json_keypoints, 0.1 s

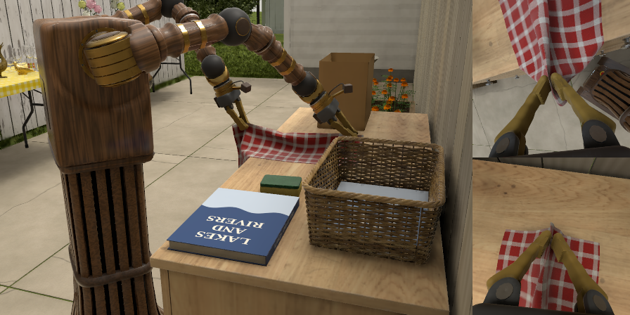R 715 -216 884, 58 -37 -73, -70 -69 -20, 2. L 477 25 891, 40 -18 -90, -70 -69 -18, 2. Camera -156 -1282 1279, 40 86 -32, 90 -43 -3
{"right": {"points": [646.1, -171.4, 971.2, 723.0, -208.6, 886.2, 707.6, -223.9, 881.8]}, "left": {"points": [428.9, 46.0, 998.9, 469.6, 17.3, 889.2, 485.2, 32.6, 893.2]}}

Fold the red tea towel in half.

{"right": {"points": [661.7, -199.4, 1008.3, 751.0, -223.1, 930.7, 734.6, -239.6, 921.0]}, "left": {"points": [441.2, 18.0, 1030.6, 495.2, 2.6, 923.8, 512.0, 19.2, 932.8]}}
